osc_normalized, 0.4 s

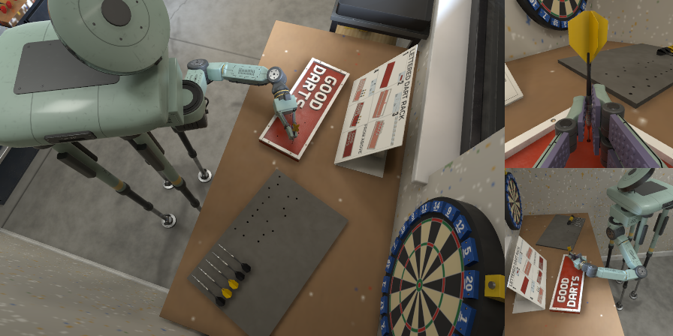R 597 -56 77, 12 -98 -18, -99 -13 1, 5. Base. Camera 406 -585 1096, 2 37 -93, 99 -11 -3

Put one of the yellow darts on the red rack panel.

[0.003, 0.002, -0.035, 0.000, 0.000, 0.000, 1.00, 0.000, 0.000, 0.000]
